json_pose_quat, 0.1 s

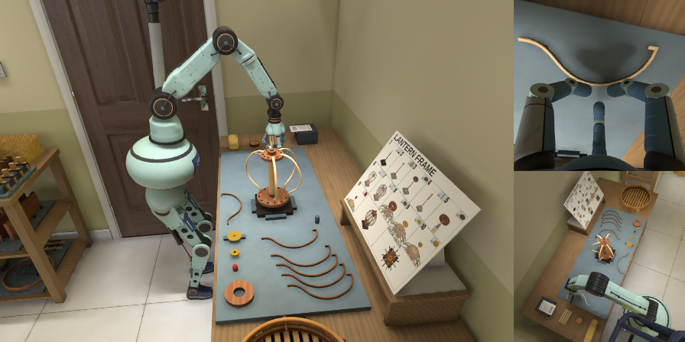R 480 44 62, 1 0 -100, 94 -34 0, 26, tips 0 -21 133, 18 11 133, -18 10 133. Base. Camera 314 -1455 851, 4 85 -52, 100 -7 -5
{"arm": {"position": [0.480, 0.044, 0.062], "rotation": [0.000, 0.819, 0.573, 0.004], "gripper": 0.026, "thumb": [0.000, -0.021, 0.133], "index": [0.018, 0.011, 0.133], "middle": [-0.018, 0.010, 0.133]}, "base": [0.000, 0.000, 0.000]}

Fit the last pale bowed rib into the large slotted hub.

{"arm": {"position": [0.480, 0.044, 0.053]}}
